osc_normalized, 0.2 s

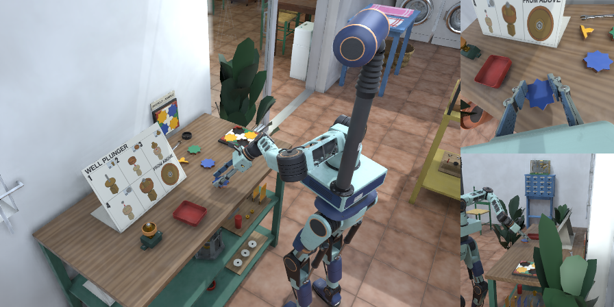R 392 374 72, 41 58 -71, 81 -58 -1, 54. Base. Camera -627 1073 1153, 63 -48 -61, -60 -80 0

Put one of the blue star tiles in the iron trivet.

[0.167, -0.241, 0.046, -0.001, 0.002, -0.129, 0.36, 0.000, 0.000, 0.000]
